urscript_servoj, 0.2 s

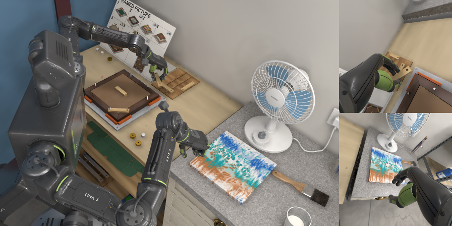R joints 93 30 -74 107 67 -85 56, 491 -38 227, 0 0 -100, 94 34 0, 33, tips 15 23 124, 23 71 125, 6 71 125, -10 40 66, -21 39 60. L joints 81 106 -87 117 69 -51 33, 367 511 102, 0 1 -100, -97 -26 -1, 14, tips 15 -32 124, 24 -61 126, 6 -61 125, -10 -43 56, -22 -42 51. Torso joints 379. Base. Camera 341 -831 1191, 5 71 -70, 100 1 8
servoj([1.6246, 0.5250, -1.2856, 1.8754, 1.1683, -1.4920, 0.9718]) # right
rq_move(166) # right
set_thumb([0.015, 0.023, 0.124]) # right
set_index([0.023, 0.071, 0.125]) # right
set_middle([0.006, 0.071, 0.125]) # right
set_ring([-0.010, 0.040, 0.066]) # right
set_little([-0.021, 0.039, 0.060]) # right
servoj([1.4086, 1.8572, -1.5138, 2.0419, 1.2126, -0.8927, 0.5837]) # left
rq_move(217) # left
set_thumb([0.015, -0.032, 0.124]) # left
set_index([0.024, -0.061, 0.126]) # left
set_middle([0.006, -0.061, 0.125]) # left
set_ring([-0.010, -0.043, 0.056]) # left
set_little([-0.022, -0.042, 0.051]) # left
set_torso([0.379])
set_base([0.000, 0.000, 0.0000])

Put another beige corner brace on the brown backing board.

servoj([1.6236, 0.5242, -1.2866, 1.8746, 1.1664, -1.4911, 0.9721]) # right
rq_move(165) # right
set_thumb([0.015, 0.022, 0.124]) # right
set_index([0.023, 0.072, 0.125]) # right
set_middle([0.006, 0.072, 0.125]) # right
set_ring([-0.010, 0.040, 0.065]) # right
set_little([-0.022, 0.039, 0.060]) # right
servoj([1.4299, 1.9524, -1.5710, 2.1507, 1.2993, -0.8218, 0.4087]) # left
rq_move(254) # left
set_thumb([0.017, -0.046, 0.119]) # left
set_index([0.023, -0.054, 0.123]) # left
set_middle([0.005, -0.053, 0.122]) # left
set_little([-0.021, -0.042, 0.051]) # left
set_base([0.000, 0.000, -0.0002])
